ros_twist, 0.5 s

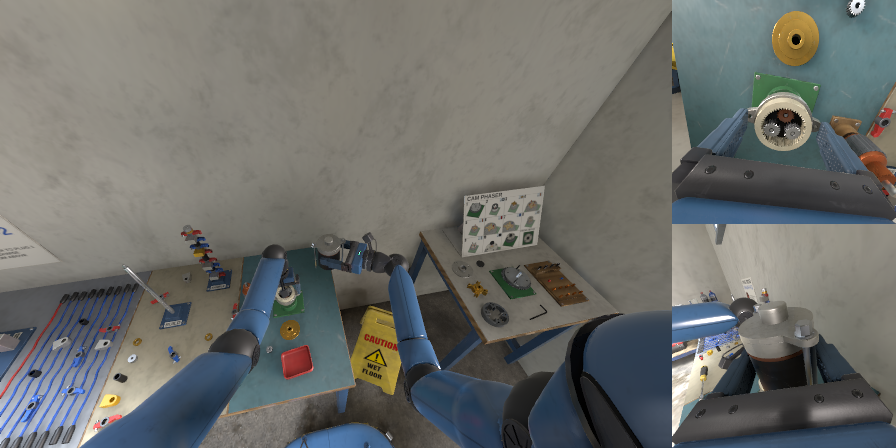R 616 -85 308, 49 86 -9, 87 -50 0, 75. L 615 91 102, 0 0 -100, 0 100 0, 94. Base. Camera 113 -15 939, 70 -13 -70, -19 -98 0

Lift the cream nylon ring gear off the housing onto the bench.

right_twist: {linear: {x: 0.000, y: 0.000, z: 0.000}, angular: {x: 0.00, y: 0.00, z: 0.00}}
right_gripper: {position: 0.065}
left_twist: {linear: {x: 0.001, y: 0.000, z: -0.002}, angular: {x: 0.00, y: 0.00, z: 0.00}}
left_gripper: {position: 0.054}
cmd_vel: {linear: {x: 0.000, y: 0.000}, angular: {z: 0.000}}
